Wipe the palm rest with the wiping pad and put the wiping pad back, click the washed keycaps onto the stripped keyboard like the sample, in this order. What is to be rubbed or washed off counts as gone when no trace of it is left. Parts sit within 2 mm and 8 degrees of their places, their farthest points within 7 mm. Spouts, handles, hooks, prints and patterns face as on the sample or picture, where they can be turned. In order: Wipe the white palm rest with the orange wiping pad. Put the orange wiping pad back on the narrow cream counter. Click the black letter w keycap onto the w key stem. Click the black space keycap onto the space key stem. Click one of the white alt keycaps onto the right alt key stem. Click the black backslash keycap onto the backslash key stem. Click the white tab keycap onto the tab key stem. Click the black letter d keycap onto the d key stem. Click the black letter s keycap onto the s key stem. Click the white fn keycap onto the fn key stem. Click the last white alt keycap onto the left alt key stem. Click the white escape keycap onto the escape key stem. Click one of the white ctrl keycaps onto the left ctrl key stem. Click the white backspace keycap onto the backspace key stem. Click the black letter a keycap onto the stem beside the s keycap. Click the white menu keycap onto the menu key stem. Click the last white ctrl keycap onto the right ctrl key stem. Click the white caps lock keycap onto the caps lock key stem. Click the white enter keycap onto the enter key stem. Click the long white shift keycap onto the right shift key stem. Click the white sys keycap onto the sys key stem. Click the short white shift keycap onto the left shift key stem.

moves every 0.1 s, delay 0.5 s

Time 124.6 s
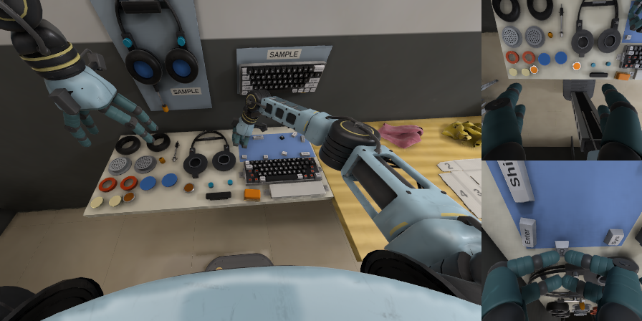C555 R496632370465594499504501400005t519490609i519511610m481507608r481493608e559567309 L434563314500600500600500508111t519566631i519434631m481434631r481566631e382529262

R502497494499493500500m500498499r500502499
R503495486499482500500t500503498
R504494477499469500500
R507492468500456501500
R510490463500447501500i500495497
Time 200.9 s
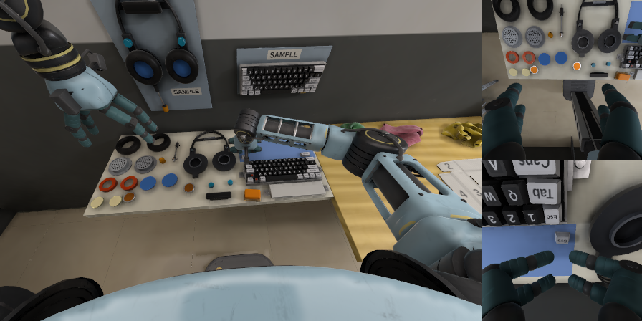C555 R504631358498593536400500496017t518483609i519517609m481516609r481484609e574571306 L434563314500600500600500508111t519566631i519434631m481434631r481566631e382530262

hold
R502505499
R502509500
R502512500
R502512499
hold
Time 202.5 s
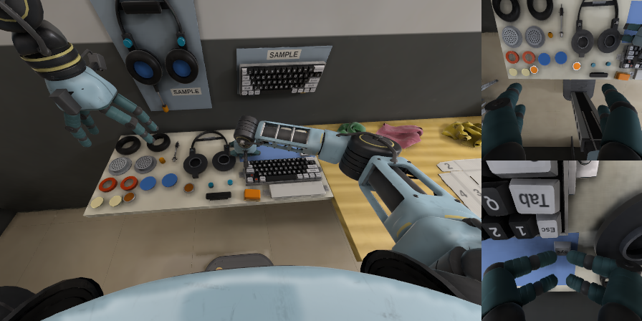C555 R504636359499593536400500497008t518488609i519512609m481512609r481488609e573574305 L434563314500600500600500508111t519566631i519434631m481434631r481566631e382530262

Rt500504498i500495497m500498497r500502497
hold
R501499499
R501497499
R501495499
R501490499
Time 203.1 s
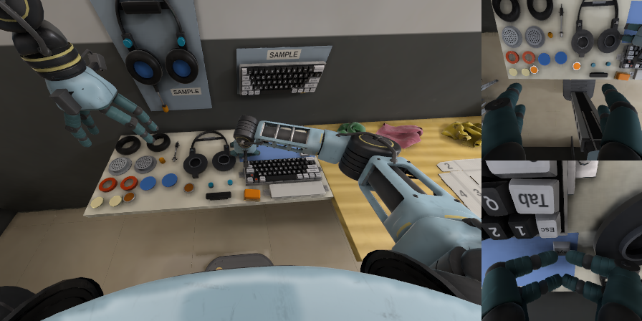C555 R504636359499593536400500497008t519488609i519512609m481507609r481493609e573574305 L434564314500600500600500508111t519566631i519434631m481434631r481566631e382530262

R501487499
R501489499
hold
hold
hold
hold
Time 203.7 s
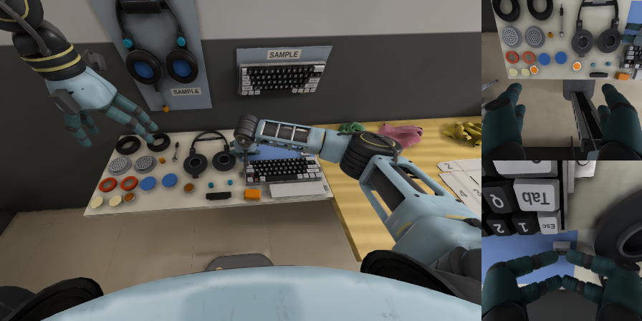C555 R504634358499593536400500497008t519488610i519513610m481507608r481494608e573573305 L434563314500600500600500508111t519566631i519434631m481434631r481566631e382530262

hold
R500496499
R501492499e500494502
R502487496
R505484489500499500500
R510487474500498500500
R516491458500497500500
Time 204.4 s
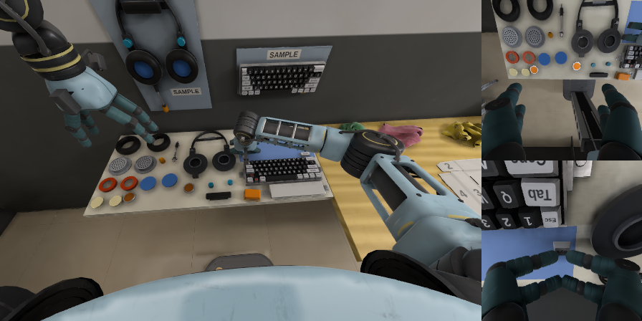C555 R504633359499593536400500497008t519488610i519513610m481507608r481494608e574572305 L434563314500600500600500508111t519566631i519434631m481434631r481566631e382530262

R521496443500497500500
R524499435500497500500
R522501440500497500500
R518502452
R512503469499498500500
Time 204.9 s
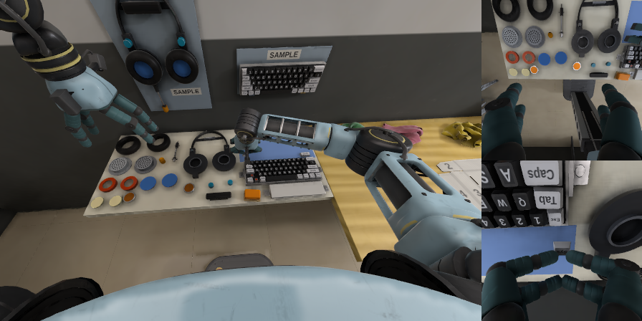C555 R505628355499593536400500496008t519488609i519513610m481507608r481494608e577570305 L434564314500600500600500508111t519566631i519434631m481434631r481566631e382530262

R506503483
R503505493
R501507497
R501508498
R501508498t500502498i500496497r500501499
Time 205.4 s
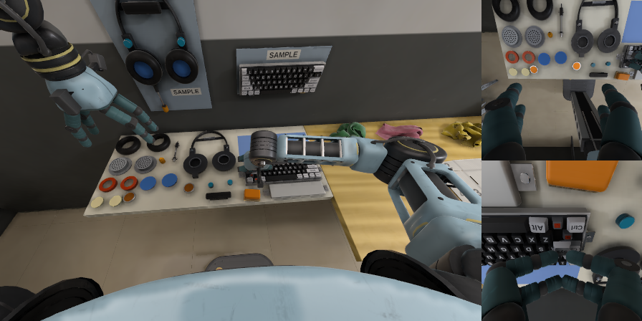C555 R513627334497593537400500492008t519488609i519513610m481507608r481494608e590571300 L434564314500600500600500508111t519566631i519434631m481434631r481566631e382530262

Rt500501500i500498499m500499500
Rt500499500i500501500m500501500r500499500
R501501499t500496500i500504500m500504500r500497500
Rt500495500i500505500m500504500r500496500
Rt500497500i500502500m500506500r500494500
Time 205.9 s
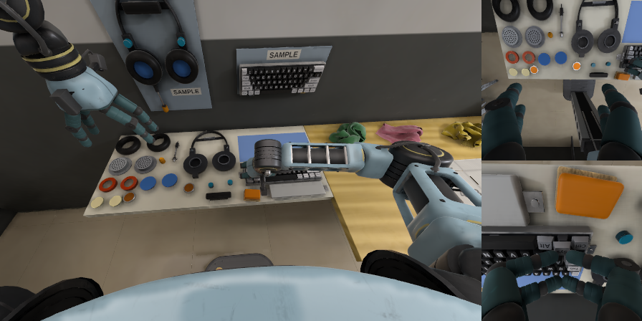C555 R515630329496593536400500490008t519488609i519513610m481507608r481494608e592573298 L434564314500600500600500508111t519566631i519434631m481434631r481566631e382530262

hold
hold
hold
R500496500
R500493500t500498501
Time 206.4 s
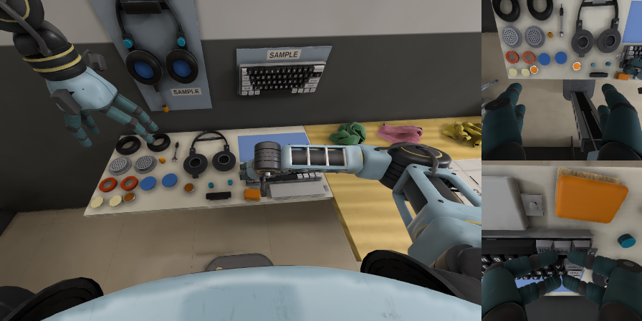C555 R515631329496593536400500490013t519486609i519515609m481509608r481491608e592573298 L434564314500600500600500508111t519566631i519434631m481434631r481566631e382530262

R500493500t500499501
Rt500505500i500495499m500496501r500504501
hold
Rt500506500i500495500m500496501r500504501
Rt500505499i500495500m500495500r500504500
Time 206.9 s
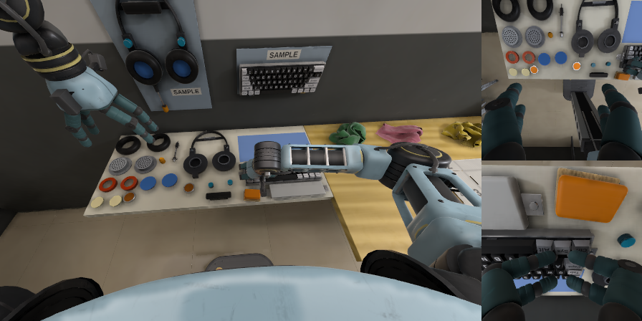C555 R515630330496593536400500490015t519485609i519516610m481514608r481486608e592573298 L434564314500600500600500508111t519566631i519434631m481434631r481566631e382530262

Rt500505500i500495500m500495500r500505500
Rt500505500i500495500m500495500r500505500
Rt500501500i500499500m500499500r500501500
R500502499t500502498i500497498m500497498r500503498
R500505499t500502498
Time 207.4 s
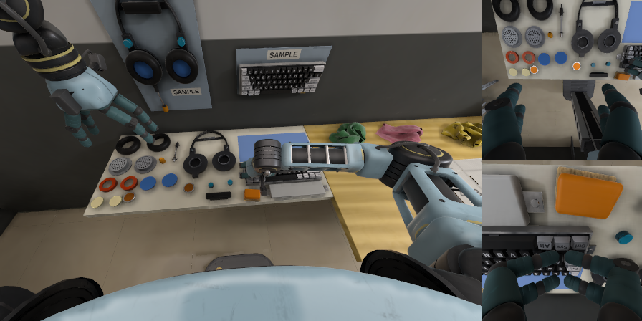C555 R515629330496593536400500490005t519490609i519511609m481510609r481490609e592573298 L434564314500600500600500508111t519566631i519434631m481434631r481566631e382530262

R501509499
R501511500m500497498
R502512501i500497499
R502514501t500502499i500496498m500495497r500504497
R503514501t500502500i500496499
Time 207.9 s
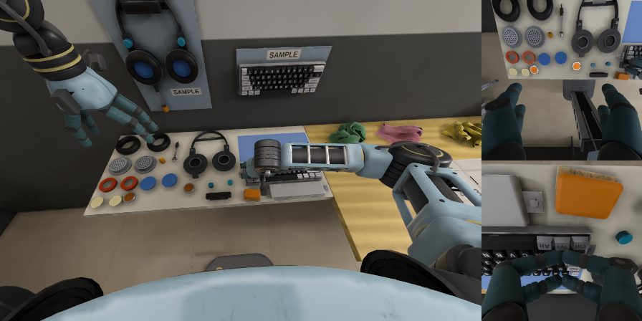C555 R514630330496593536400500490000t519494609i519507609m481506609r481493609e592573298 L434564314500600500600500508111t519566631i519434631m481434631r481566631e382530262

hold
hold
hold
R502511500
hold
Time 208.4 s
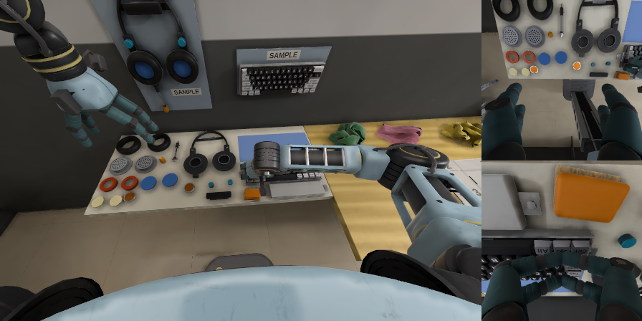C555 R515632331496593536400499490000t518495606i519507605m481506609r481494609e592574299 L434564315500600500600500508111t519566631i519434631m481434631r481566631e382530263

R502509500
R502507500
R502501500
R503493500
R507488503t500500502i500497501m500497498r500503498
R515487508t500496501i500501501m500502499r500499499
R527489515t500489501i500509501m500511500r500490500
R541493523501501500500t500486501i500513501m500514501r500487501e529485485
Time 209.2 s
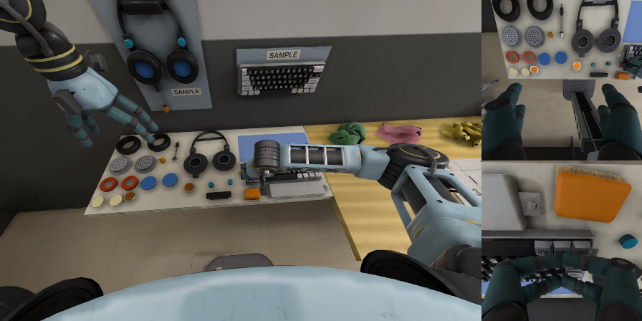C555 R515632331496594534400499490000t518496605i519507605m481505609r481494609e592574299 L434564315500600500600500508111t519566631i519434631m481434631r481566631e382530263

R553497530t500490501i500510501m500511501r500490501e533483480
R561499535t500489501i500512501m500512501r500488501
R564500538500501500500t500493500
R566499538m500506500
R566499538
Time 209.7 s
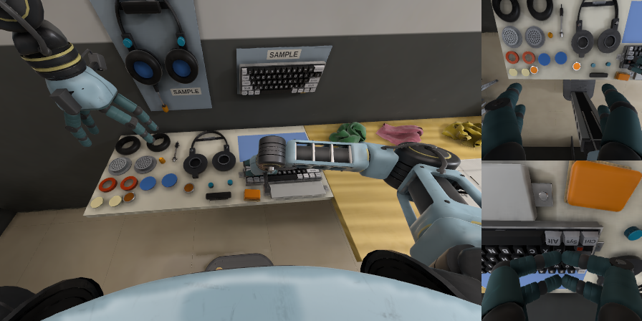C555 R520628333496593536400500490006t518488609i519511609m481511609r481489609e598571295 L434563314500600500600500508111t519566631i519434631m481434631r481566631e382530262

R566499538
R561500536
R554502531
R541505524501501500500
R527509515
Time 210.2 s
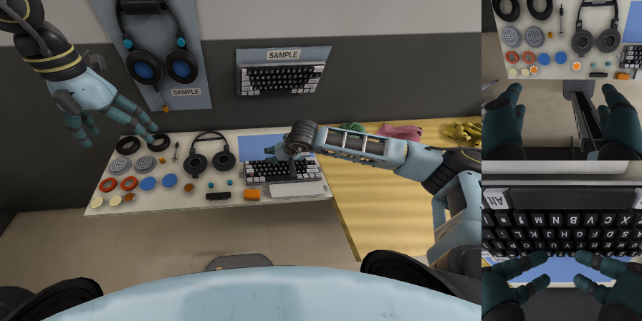C555 R544628348496593535400499491033t518475610i519524610m481525610r481475610e610565285 L434564314500600500600500508111t519566631i519434631m481434631r481566631e382530262

R515510507
R506509502
hold
hold
hold
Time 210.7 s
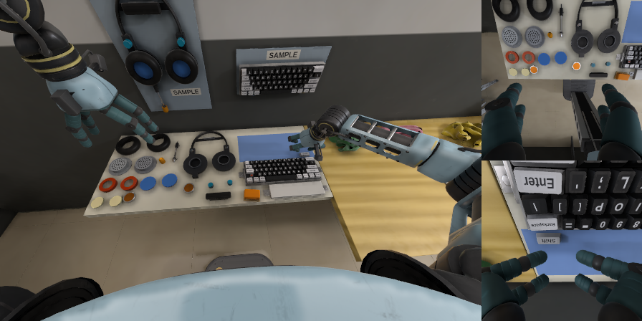C555 R567629361496593535400499492034t518475609i519525610m481525610r481475610e614563281 L434564314500600500600500508111t519566631i519434631m481434631r481566631e382530262

R500500499
hold
hold
R500504498500501499500
R499509498
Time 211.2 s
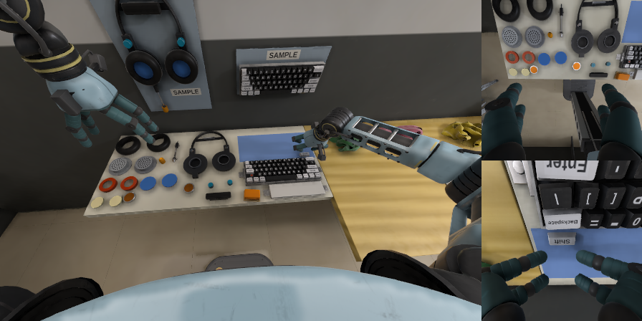C555 R569632363497593536400499492034t518475609i519525610m481525610r481475610e614564281 L434564314500600500600500508111t519566631i519434631m481434631r481566631e382530262

R499512498e497501504
R499512498
R500508499
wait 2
Rt500505499i500497499m500496499r500504499
hold
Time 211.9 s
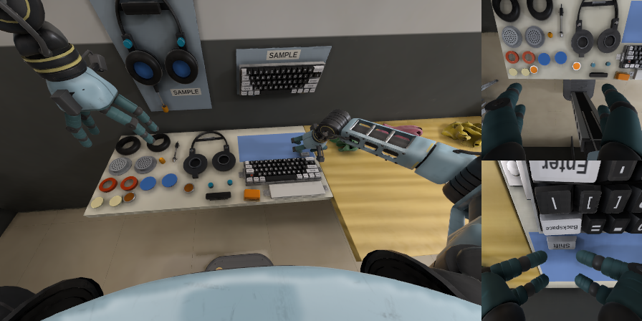C555 R569635363498593536400500493034t518475609i519525610m481525610r481475610e613565282 L434564314500600500600500508111t519566631i519434631m481434631r481566631e382530262

Ri500497499m500496499r500504499
Rt500501500m500499499r500501499
Rt500501499i500496498m500497498r500503498
Rm500497499r500503499
R500499499i500497499
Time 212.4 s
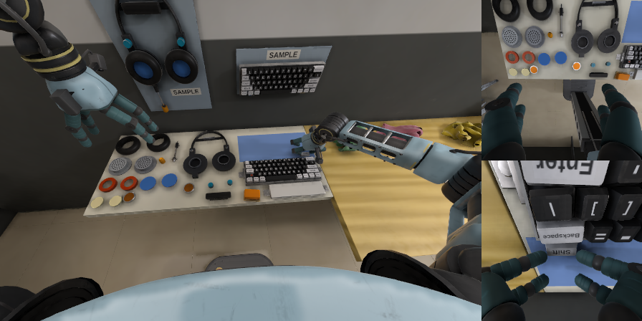C555 R569637363498593536400500493033t518476609i519525610m481525610r481475610e613565282 L434564314500600500600500508111t519566631i519434631m481434631r481566631e382530262

R500497499
R500494499t500502500
R500490499
R500487499
R500489499
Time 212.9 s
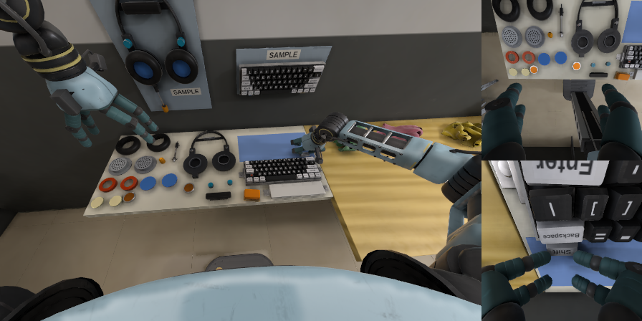C555 R569637363498593536400500493026t518479608i519521608m481520608r481480608e613565282 L434564314500600500600500508111t519566631i519434631m481434631r481566631e382530262

hold
hold
hold
hold
hold
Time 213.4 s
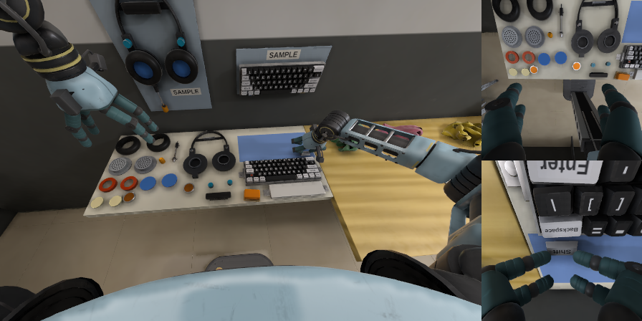C555 R569634362498593536400500493025t518480609i519521609m481519608r481481608e613564282 L434564314500600500600500508111t519566631i519434631m481434631r481566631e382530262

R500497499
R499493499t500502499i500496499m500499500r500501500
R497488498
R493484495
R481486489t500503499i500496498
R467490482r500501500
R451495475
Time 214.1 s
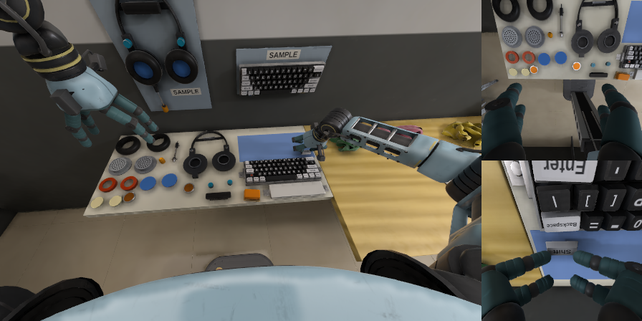C555 R569633362498593536400500493025t518480609i519521609m481519608r481481608e613563282 L434564314500600500600500508111t519566631i519434631m481434631r481566631e382530262

R440498470m500499500
R434499466e479508522
R431499465
R430499464
R430500464499499501500i500495497
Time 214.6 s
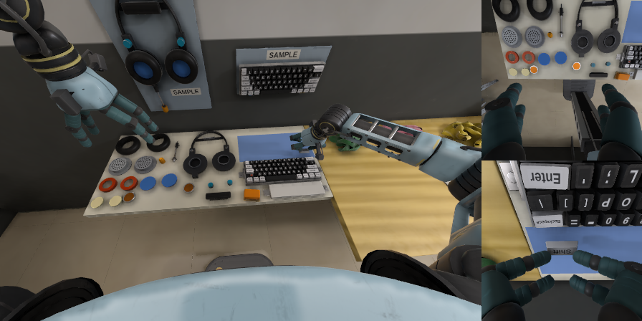C555 R564628360498593536400500493025t518480609i519521609m481518608r481482608e613562282 L434564314500600500600500508111t519566631i519434631m481434631r481566631e382530262

R432500465t500503498r500501499
R436500467m500499499e457512526
R447500473
R461501479
R477502487
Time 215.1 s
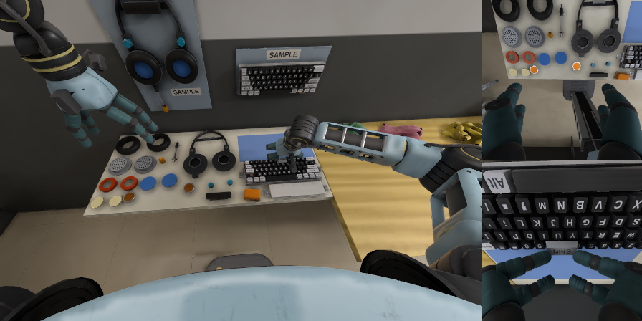C555 R535627346498593536400501493025t518480609i519521609m481517608r481483608e602568293 L434564314500600500600500508111t519566631i519434631m481434631r481566631e382530262

R489502493
R496504497
R499506498
R500507499
R501507499t500502499i500496498
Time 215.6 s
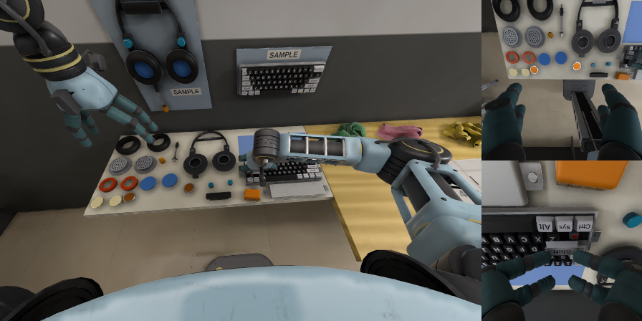C555 R513628335498594535400500493025t519480609i519521609m481516607r481484607e588572300 L434564314500600500600500508111t519566631i519434631m481434631r481566631e382530262

R501505499t500501500i500499499
Rt500499500i500501500m500501500r500499500
Rt500496500i500504500m500503500r500497500
Ri500504501m500504500r500496500
Ri500503500m500506501r500494501
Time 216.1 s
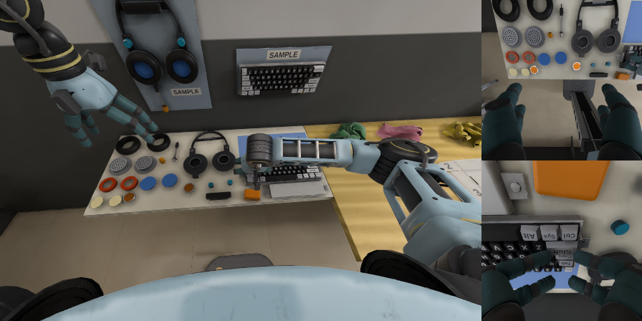C555 R510630334497594535400500493025t519480609i519521609m481516607r481484607e587573300 L434564314500600500600500508111t519566631i519434631m481434631r481566631e382530262

Ri500501500m500505502r500495502
hold
Rm500502501
R500496500
R500493500
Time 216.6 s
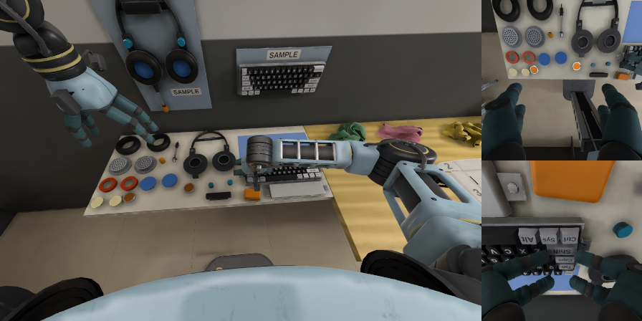C555 R511631334497594535400500492031t519477609i519524609m481519607r481481607e587573300 L434564314500600500600500508111t519566631i519434631m481434631r481566631e382530262

R500493500r500499500
Rt500505500i500495499m500496500r500505500
Ri500495499
Rt500505500i500495500m500496501
R501499499t500505500i500495500m500496500r500505500
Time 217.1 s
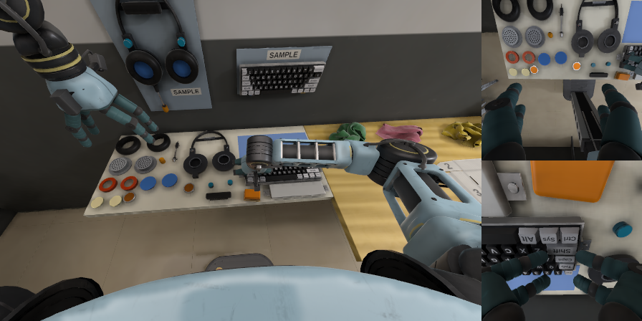C555 R510630334497594535400500493032t519476609i519524609m481523609r481477609e587573300 L434564314500600500600500508111t519566631i519434631m481434631r481566631e382530262

Rt500505500i500495500m500495500r500505500
Rt500505500i500495500m500495500r500505500
Rt500505500i500495500m500495500r500505500
Rt500505500i500495500m500495500r500505500
Rt500505500i500495500m500495500r500505500
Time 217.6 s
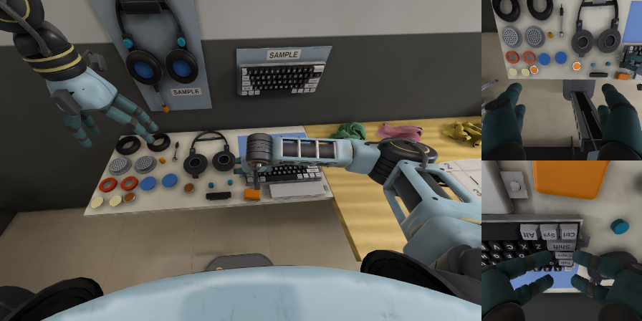C555 R510629334497594535400500493022t519481609i519520609m481519609r481481609e587573301 L434564314500600500600500508111t519566631i519434631m481434631r481566631e382530262

Rt500505500i500495500m500495500r500505500
Rt500505500i500495500m500495500r500505500
Rt500505500i500495500m500495500r500505500
Rt500503500i500495500m500495500
R500502499t500501499i500498499m500498499r500501499
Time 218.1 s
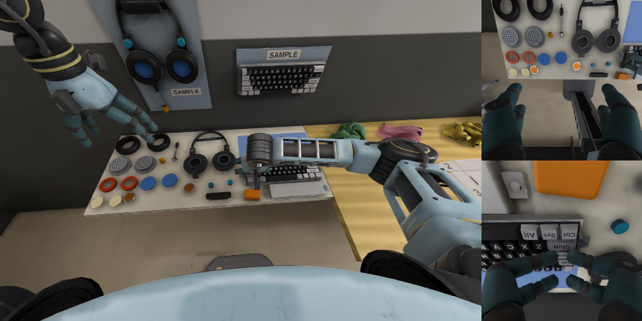C555 R511629334497594535400500492007t519489609i519513609m481513609r481489609e587573301 L434564314500600500600500508111t519566631i519434631m481434631r481566631e382530262

R500505499t500502498i500497498m500497498r500503498
R501509499
R501511500
R502512500
R503515500t500503499i500496498m500496497r500504497
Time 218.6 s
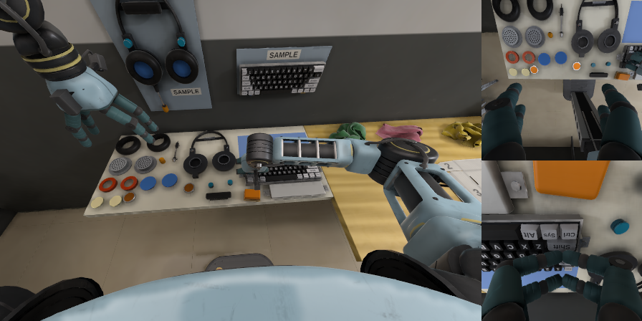C555 R510629334497594535400500492000t519494610i519507610m481507610r481494609e587573301 L434564314500600500600500508111t519566631i519434631m481434631r481566631e382530262

hold
R502513500
hold
hold
hold
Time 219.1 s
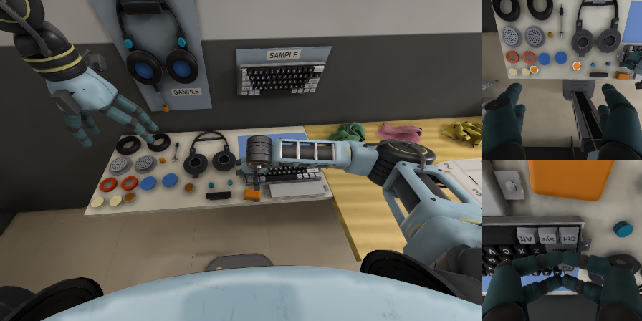C555 R510632335497594535400499493000t519495607i519507607m481507609r481494609e587574301 L434564315500600500600500508111t519566631i519434631m481434631r481566631e382530263

R502508499502500499500
R502503499
R502491499
R504476499
R511457498501500500500e513481501
R522444494499500500500t500502499i500496498m500497498r500503498e521473498
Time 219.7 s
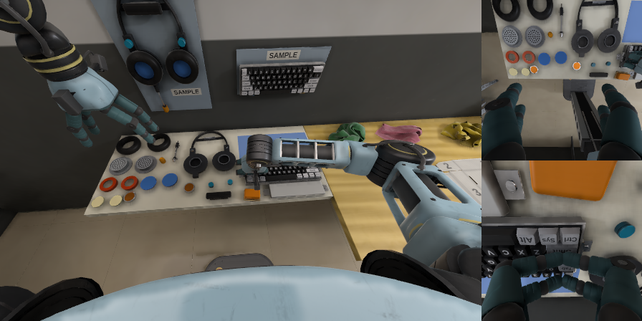C555 R511632335497594534400499492000t518496606i519507605m481506609r481494609e587574301 L434564315500600500600500508111t519566631i519434631m481434631r481566631e382530263

R540439489498500500500t500499499i500499499m500500499r500500499e536469488
R556441485496500499500t500496500i500502500m500503500r500497500e549469476
R569451483494500499500t500482500i500516500m500516500r500483500e556471463
R576462481493500499500t500492500i500505500m500505500r500494500e558474451
R579477480493500499500t500486500i500514500m500514500r500486500e557477440
